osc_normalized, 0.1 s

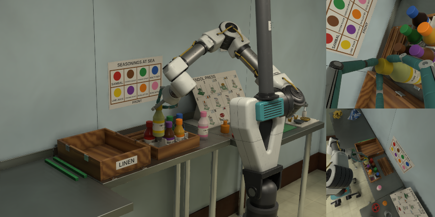R 536 82 1064, 83 -24 -50, -48 14 -87, 24, tips 0 -12 199, 19 9 201, -20 9 201. Base. Camera -880 1228 1555, 74 -61 -27, -64 -77 1

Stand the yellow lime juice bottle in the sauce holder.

[0.005, -0.004, -0.032, 0.000, 0.000, 0.000, 0.90, 0.000, 0.000, 0.000, 0.000, 0.000, 0.000, 0.000, 0.000, 0.000, 0.000, 0.000, 0.000]
